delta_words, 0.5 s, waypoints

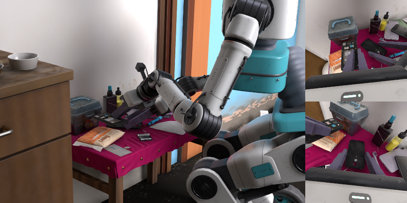R -71 685 1775, -80 59 11, 12 -2 99, 68. L -108 619 1676, -55 64 53, 70 0 72, 12. Base. Camera 706, 1 32 95, 100 -2 0

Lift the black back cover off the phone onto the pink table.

R right 12 up 27 away 13 tipaway 0 close 10 L right 0 tipaway 0 close 11
